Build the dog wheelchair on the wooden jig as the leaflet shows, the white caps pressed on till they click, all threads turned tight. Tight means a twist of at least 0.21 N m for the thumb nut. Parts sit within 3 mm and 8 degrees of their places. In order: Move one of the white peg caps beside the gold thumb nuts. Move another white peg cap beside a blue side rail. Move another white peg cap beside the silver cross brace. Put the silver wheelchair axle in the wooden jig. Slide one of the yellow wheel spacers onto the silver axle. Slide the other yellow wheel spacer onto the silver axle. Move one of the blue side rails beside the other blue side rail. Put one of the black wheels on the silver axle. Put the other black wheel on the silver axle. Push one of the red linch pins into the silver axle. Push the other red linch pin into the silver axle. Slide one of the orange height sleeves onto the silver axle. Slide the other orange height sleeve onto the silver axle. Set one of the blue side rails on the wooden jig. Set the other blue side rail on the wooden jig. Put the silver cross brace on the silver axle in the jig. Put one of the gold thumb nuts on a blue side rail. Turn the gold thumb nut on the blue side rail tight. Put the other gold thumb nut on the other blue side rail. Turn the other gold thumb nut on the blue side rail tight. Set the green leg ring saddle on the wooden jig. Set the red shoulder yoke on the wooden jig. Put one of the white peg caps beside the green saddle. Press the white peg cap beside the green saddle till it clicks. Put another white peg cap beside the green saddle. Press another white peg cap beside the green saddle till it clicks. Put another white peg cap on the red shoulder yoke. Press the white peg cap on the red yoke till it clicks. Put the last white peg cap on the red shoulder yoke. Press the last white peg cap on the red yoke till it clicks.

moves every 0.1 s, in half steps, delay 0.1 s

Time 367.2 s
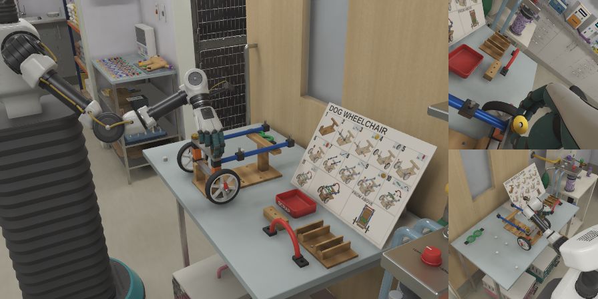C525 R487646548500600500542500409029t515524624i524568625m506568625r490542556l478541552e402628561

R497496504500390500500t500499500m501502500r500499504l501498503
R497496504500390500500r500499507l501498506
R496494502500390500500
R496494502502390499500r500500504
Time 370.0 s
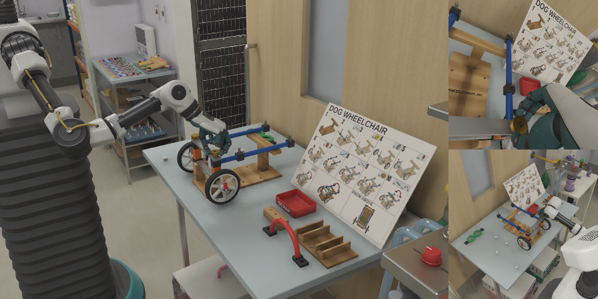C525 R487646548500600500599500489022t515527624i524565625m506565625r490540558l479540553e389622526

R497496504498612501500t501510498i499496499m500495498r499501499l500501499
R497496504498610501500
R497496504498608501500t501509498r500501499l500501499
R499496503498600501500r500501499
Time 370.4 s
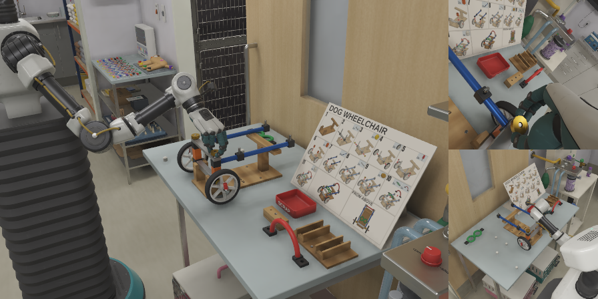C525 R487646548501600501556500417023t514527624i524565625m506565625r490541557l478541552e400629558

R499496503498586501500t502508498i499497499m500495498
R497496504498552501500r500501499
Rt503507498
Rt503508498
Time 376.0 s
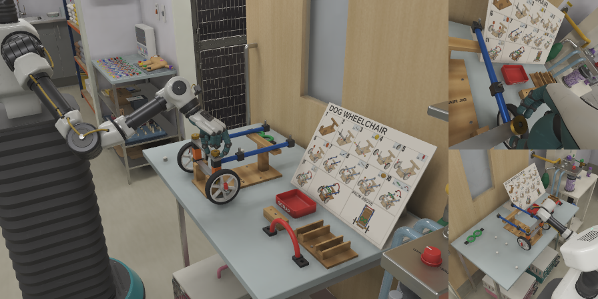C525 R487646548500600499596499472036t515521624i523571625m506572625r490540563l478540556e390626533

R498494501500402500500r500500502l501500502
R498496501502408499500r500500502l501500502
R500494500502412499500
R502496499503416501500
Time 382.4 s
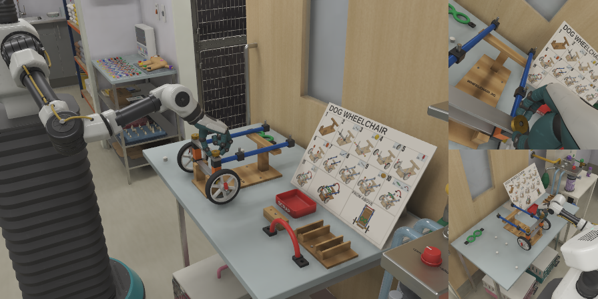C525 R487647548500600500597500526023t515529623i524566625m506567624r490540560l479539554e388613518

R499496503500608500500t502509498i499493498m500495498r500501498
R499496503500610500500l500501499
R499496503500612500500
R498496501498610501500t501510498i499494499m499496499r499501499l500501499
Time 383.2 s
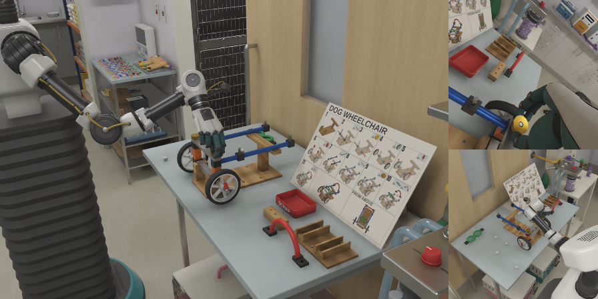C525 R487647549501600500534500406022t515528624i524565625m506566624r490541557l478541551e403627562

R496496502498498501500t501499500i500501500m500501500r500499500
R496496500500454500500t501496500i500503500m500503500r500499500
R496498500500426500500t501496500i500504500m500504500
R497496499500406500500
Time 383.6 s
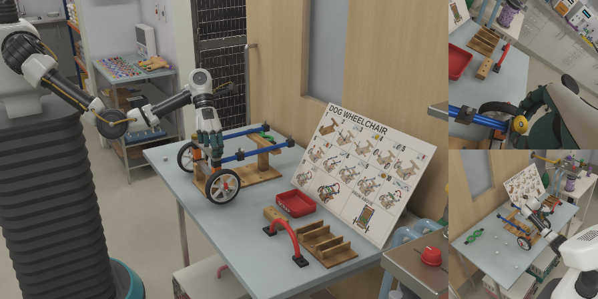C525 R487647549500600500527500404026t515526624i524566625m506567625r490541557l478541551e404626564

R498496501500396500500m500501500
R498494501500392500500t500499500i500502500m500501500r500500502l501498502
R497496504500390500500t500498500m501501500r500501505l500498505
R497496504500388500500i500502500r500499505l500499504
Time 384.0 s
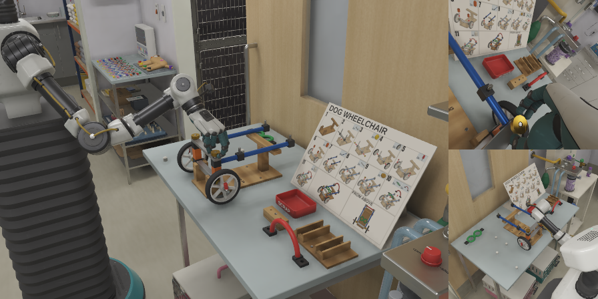C525 R487647548500600499582500443032t515523624i524570625m506570625r490541557l478541551e394630545

R497496504502390499500m500501500l500499503
R497494504502396499500r500500502l500500502
R499494503503404501500r500500502
R501494502503410501500r500500502l501500502
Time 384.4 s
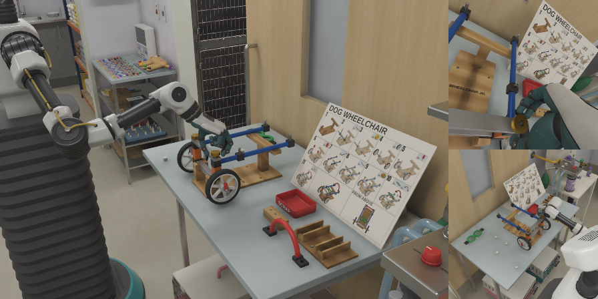C525 R486647549500600499597500523035t515522624i524572625m506571625r490540562l478539556e388613518

R501494502502414499500r500500502l501500502
R500496500502414499500r500500502
R500496500500412500500r500500502l500500502
R500496500500410500500i500499500
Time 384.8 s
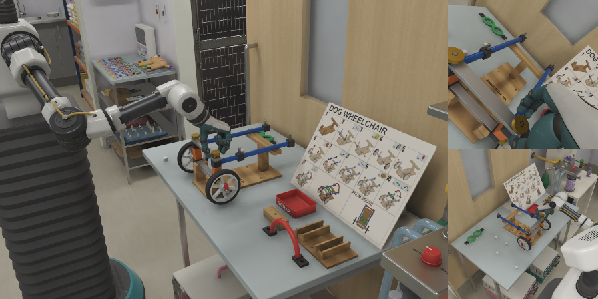C525 R487647548500600499572501569035t515522624i524572625m506572625r490540565l479539558e392609518

R499496503500412500500t500504500i500495500m500496500
R497496504500418500500
R496496506500436500500i500495500
R495494504500474500500t500503500i500497500m501496500
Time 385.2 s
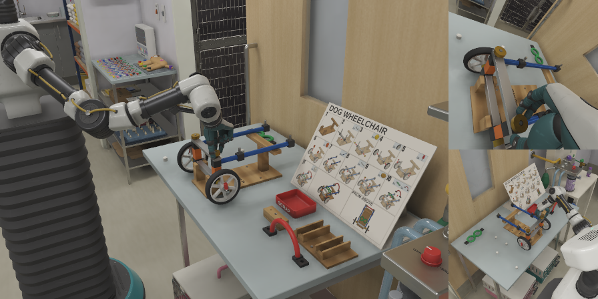C525 R487647548500600500521500598029t515524624i524568625m506569625r490540566l479539560e407607534

R496496500498518501500t500503500
R494496496497556499500t500502500i499499500m501500500
R495496498499578498500t500506498i499497499m500500499r500501498l500500498
R494496501502586499500t501510497i499494498m499498498r500500497l501500497
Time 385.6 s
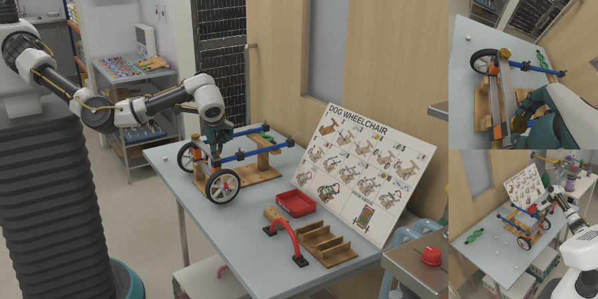C525 R487647548500600499531501595025t515526624i524566626m507566625r490540566l479539560e401609528

R496496502502588499500t501510497m499495498
R499496503501588497500t501509498i499493498m499493498r500500497l501501497
R499494503501586497500r500500497
R499494503499586498500t501505499i499495499m500495499l500500498
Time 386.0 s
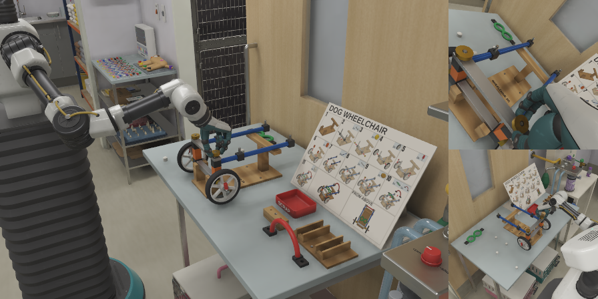C525 R487647548500600500575501566022t515529623i524565625m506566624r490540563l479539556e392609518

R499496503500592500500i499496499m500496499r500500497l500500498
R499496503502598499500t500505499l500500498
R498496501502604499500t500507499i499495499r500501497l500501498
R498496501499610498500t501508499m500495499l500501498
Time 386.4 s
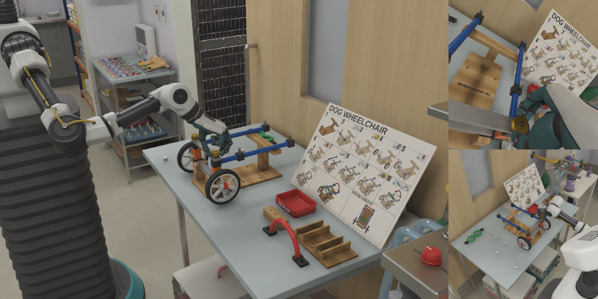C525 R487647549500600500600500509022t515528624i524565625m506566625r490540559l479540554e388617521

R498496501498610501500t501510498i499494498m500494498r500501498
R498496501498610501500m500495498
R498496501498610501500t501511497i499493498m500493498r499501499l500501499
R497496499498608501500
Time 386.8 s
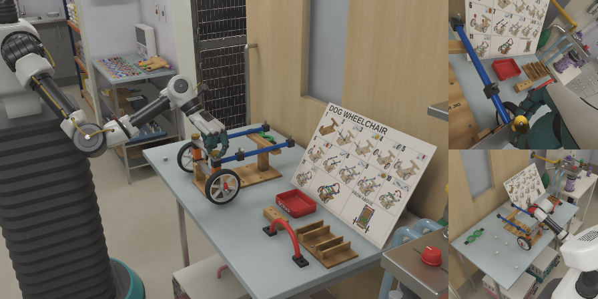C525 R487647549500600501578500438022t515528624i524564625m506566625r491541557l478541552e394630546

R497496499498600501500r499501499
R496496500498588501500
R496496502498556501500t501507499i499496500m500496499r500501499
Ri499496499
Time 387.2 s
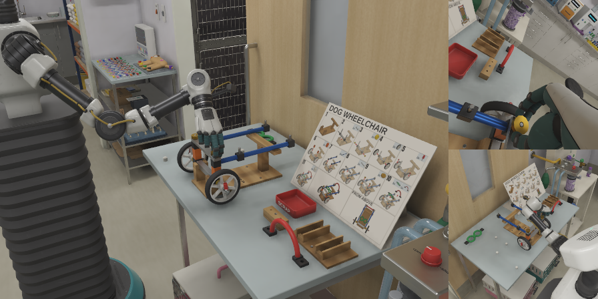C525 R487647549500600500520500402022t515528624i524564625m507565625r490542556l478542551e405625566

Rt501505499r500501500
Rt501504499i499497499m500497499r500500501l500500501
Rt501503499r500500502l501499502
R496496502500494500500t500502500i500499500m500499500r500500501l500500501
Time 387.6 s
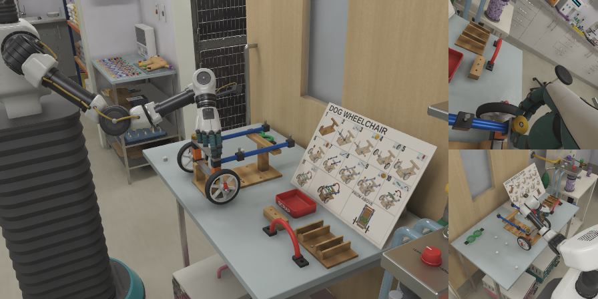C525 R487647549500600500510500401023t515527624i524564625m507566625r490543556l478542551e407623568

R496496502500484500500t500501500i500499500m500499500r500500499l500500499
R496496502500464500500t500498500i500502500m500502500
R496496502500438500500t500496500i500504500m500504500
R497498499500416500500t500494500i500507500m500506500r500499502l500500501
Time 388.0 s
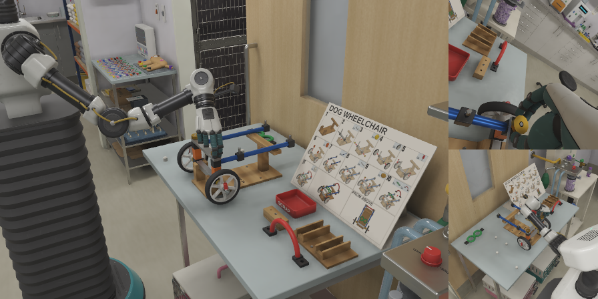C525 R487647549500600500522500402025t515527624i524565626m507567626r490542556l478542551e405625566

R497496499499400498500i500506500r500500504l501499504
R497496499499394498500t500498500r500499503l501497504
R498494501500390500500i500501500r500499506l501498505
R498494501502390499500l500500503
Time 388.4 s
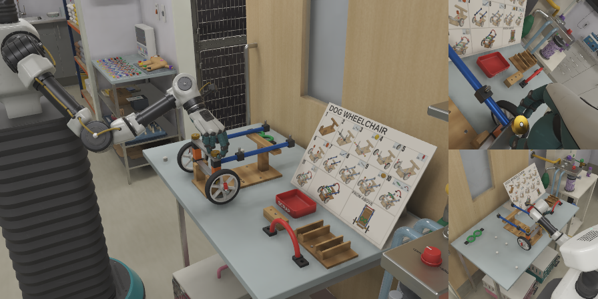C525 R487647548500600499577499436036t515521624i524572626m507572626r490542560l478540554e395630548

R497494504502390499500r500499505l500501503
R497496504502394499500r500500502l500500502
R499494503503402501500r500500502
R500494500503408501500
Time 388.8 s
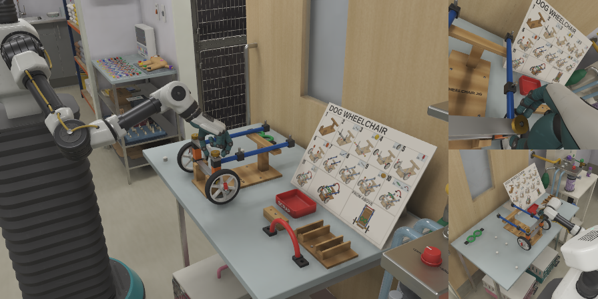C525 R486647549500600499600500507036t515522624i524572626m507573626r490540565l478540558e388619522

R500494500502412499500l501500501
R502494499502416499500
R500494500500416500500
R500496500500412500500
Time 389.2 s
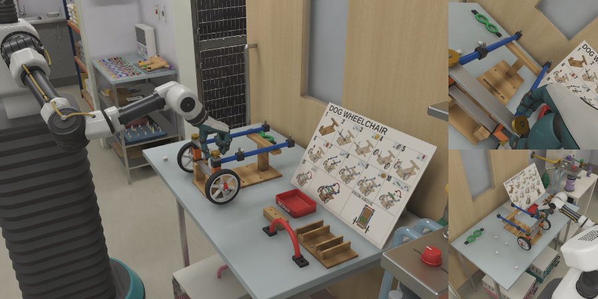C525 R487647548500600499577500564036t515522624i524572626m507573626r490540566l479539559e391609517

R498496501500410500500t500505500i500493500m500494500
R499496503500414500500
R497496504500422500500t500505500m500494500
R495496504500454500500t500501500m500499499
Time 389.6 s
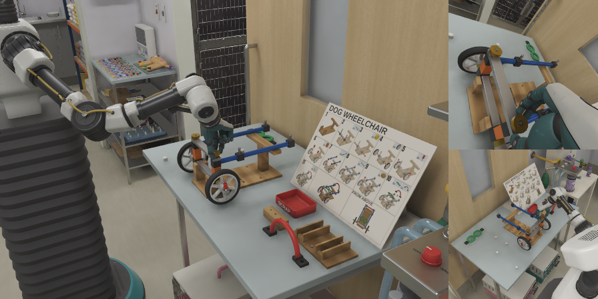C525 R487647548500600500527500596028t515525624i524568626m507568626r490540566l479539559e405608531

R495496503499494498500t500503499i499496499m499498499r500500499
R495496498497540499500t500508498i499495498m499496498r500500497l500500498
R494496496498570501500t501513497i499493498m499494498
R493496499500584500500r500500497l501500497
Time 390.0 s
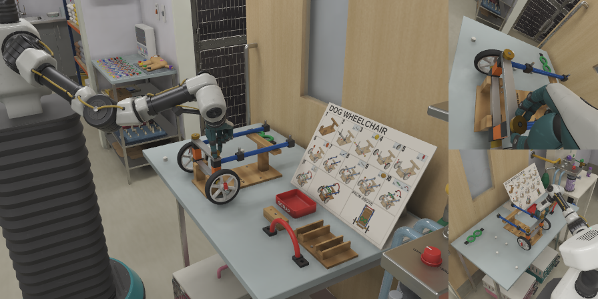C525 R487647548500600499518500598024t515526624i524565626m506565625r490540565l479539559e407607534

R496496502501588497500i499491498m500495499r500500497
R497496504501588497500t503509498l501501498
R497496504502588499500r500500497l500500498
R495496504502586499500t504507499i499494499m500497499l500500498
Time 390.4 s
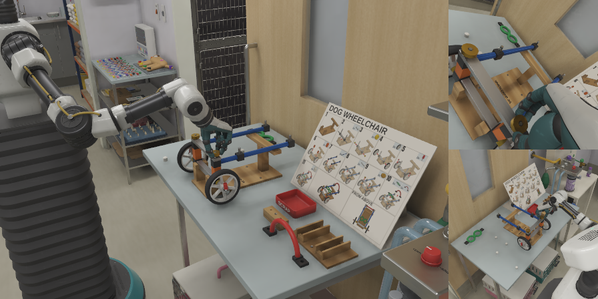C525 R487647548500600499575500566021t513528624i524565626m506564625r490540561l479540556e391609517

R497496504502590499500t504505499i499495499m500498499r500500497l500500498
R497496504499594498500t504504499i499496499m500499499l500501498
R497496504499602498500t504503500r500501498
R498496505499606498500t503502500i499497499m501500500r499502500
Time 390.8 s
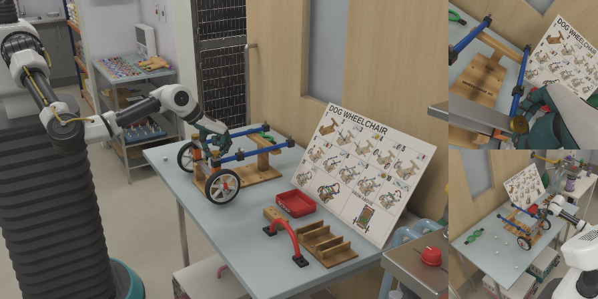C525 R487647548500600500600500510022t514528624i524565626m506564625r490540558l479540553e388619523

R500496504500610500500t503502500i499496499m500499500l500500501
R499496503500612500500t503504499r500501501
R499496503498612501500t503504499r500500501
R499498503498612501500
